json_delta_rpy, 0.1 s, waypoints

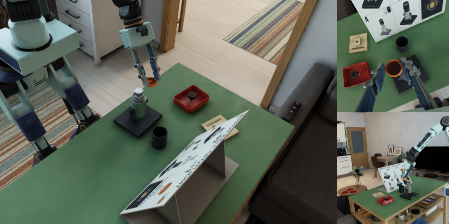R 507 144 975, 52 -10 -85, -18 -98 1, 41. Base. Camera 1016 -513 1670, -37 58 -72, 79 61 9

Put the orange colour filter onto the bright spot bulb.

{"arm": {"position": {"x": -15.3, "y": -25.9, "z": -1.8}, "rotation": {"roll": -0.2, "pitch": 0.5, "yaw": 12.7}, "grip": 0.23}, "base": {"forward": 0.3, "left": 0.1, "turn_left": 0.0}}
